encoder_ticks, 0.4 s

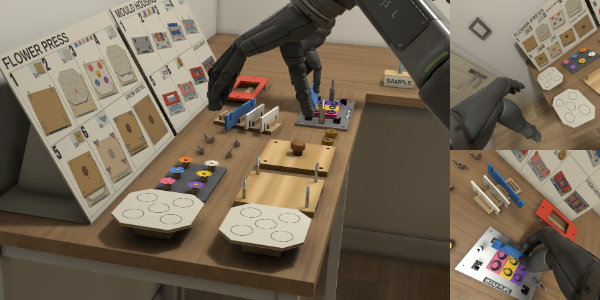R joints -45 119 44 79 107 -65 11, 530 -455 860, -39 1 -92, 92 0 -39, 0, tips 15 40 124, 25 53 126, 7 55 125, -10 43 56, -22 42 51. L joints 120 64 -75 107 83 -92 42, 500 306 1058, 0 0 -100, -100 0 0, 96, tips 15 12 123, 21 -106 124, 4 -106 125, -13 -107 122, -28 -104 102. Torso joints 176. Base. Camera 329 1176 1340, 23 -90 -37, -97 -26 3
1534,3408,2546,2944,3265,1307,2171,0,15,40,124,25,53,126,7,55,125,-10,43,56,-22,42,51,3418,2778,1189,3270,2993,1004,2528,96,15,12,123,21,-106,124,4,-106,125,-13,-107,122,-28,-104,102,176,0,0,2048

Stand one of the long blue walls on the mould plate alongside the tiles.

1512,3400,2566,2946,3249,1310,2177,0,17,57,117,22,44,122,5,48,121,-10,43,56,-21,41,51,3417,2779,1188,3271,2993,1005,2529,96,15,12,123,21,-106,124,4,-106,125,-13,-107,122,-28,-104,102,176,0,0,2048
